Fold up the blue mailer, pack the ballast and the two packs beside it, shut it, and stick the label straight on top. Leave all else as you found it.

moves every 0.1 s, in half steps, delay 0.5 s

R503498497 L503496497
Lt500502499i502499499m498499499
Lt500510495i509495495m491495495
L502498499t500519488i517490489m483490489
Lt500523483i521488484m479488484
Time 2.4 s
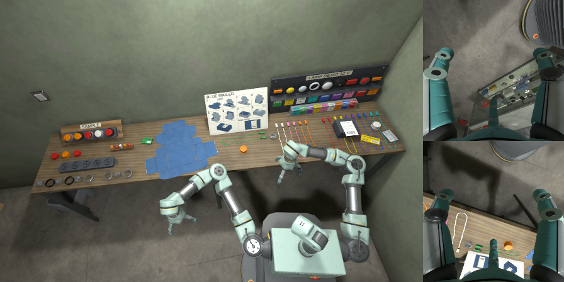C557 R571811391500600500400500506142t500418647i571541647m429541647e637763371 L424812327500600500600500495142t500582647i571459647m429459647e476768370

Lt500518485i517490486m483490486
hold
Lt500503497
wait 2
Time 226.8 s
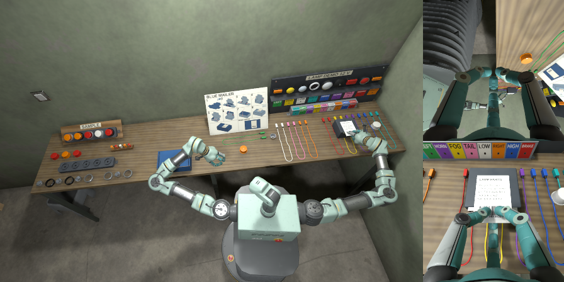C557 R691828459494563578589539475008t500486649i510502648m489506648e678796345 L480809412553585502455526585009t500513646i511494646m489494646e398783370

R506452482
R507432477
R504412476m525484477
R499400483t500520488i479493486m519486484
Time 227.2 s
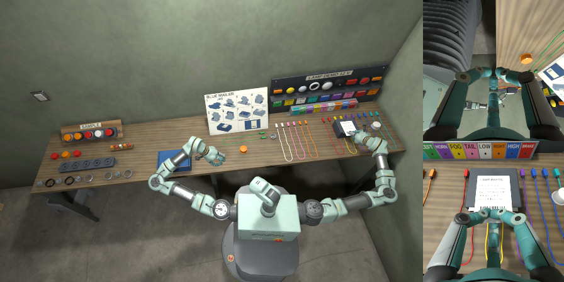C557 R691827459494563577588539475001t500489647i505497644m493505647e678796345 L480809412553585502455526585009t500513646i511494646m489494646e398784370

R498412488t500519490i481494488m517487486
R497442493
Rt500519489
hold
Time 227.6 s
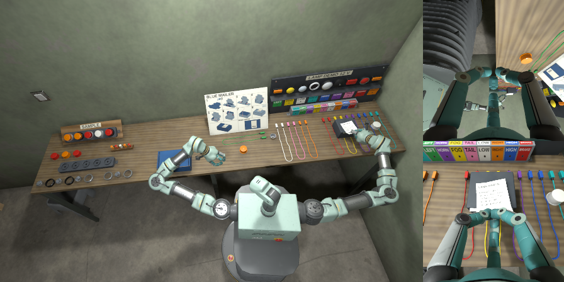C557 R692820456494564576589538474000t500490647i505498644m497504645e679794344 L481809412553585502455526585009t500513646i511494646m489494646e398783370

hold
hold
hold
B498505500
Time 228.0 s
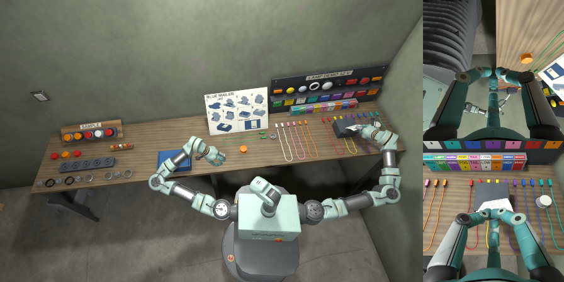C557 R692808455494565576589538474000t500490647i505498644m497504645e678791345 L481809412553585502455526585009t500513646i511494646m489494646e398783370

B496513500
B492523500
B489533500
B486542500
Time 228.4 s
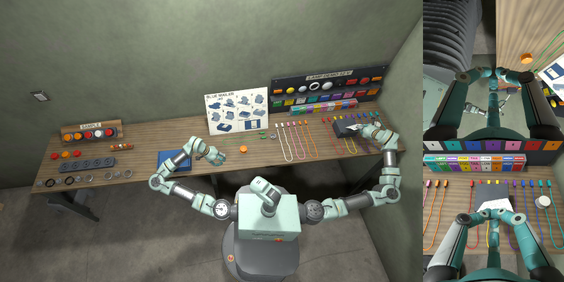C557 R692807455494564576589538474000t500490647i505498644m497504645e678791345 L481809412553585502455526585009t500513646i511494646m489494646e398783370

B484549500
B482555501
B480560501
B479564500
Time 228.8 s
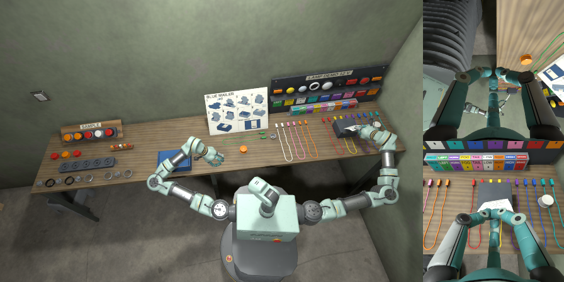C557 R686808453494565576589538474000t500490647i505498644m497504645e670791342 L475809410553585502454526585009t500513646i511494646m489494646e389784367

B478567500
B478568500
B477568501
B478565500
